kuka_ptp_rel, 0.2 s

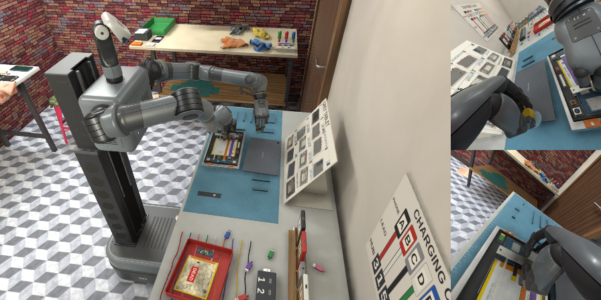R joints 109 13 -120 96 57 -8 60, 436 229 39, 0 0 -100, 19 98 0, 3, tips 17 33 108, 25 59 109, 6 45 64, -13 42 57. L joints 35 62 -29 93 99 -71 -48, 588 266 80, -1 -4 -100, -32 95 -4, 14, tips 17 -29 124, 25 -59 125, 6 -59 125, -14 -43 56. Torso joints 620. Base. Camera 608 -926 950, -12 75 -65, 99 14 -1

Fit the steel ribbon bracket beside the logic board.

R: PTP_REL {A1 -0.01, A2 -1.44, A3 -0.23, A4 -1.44, A5 0.78, A6 0.29, A7 -0.13}
R: GRIP(0.0)
L: PTP_REL {A1 -0.15, A2 0.13, A3 0.12, A4 0.13, A5 0.10, A6 0.04, A7 -0.06}
L: GRIP(0.0)
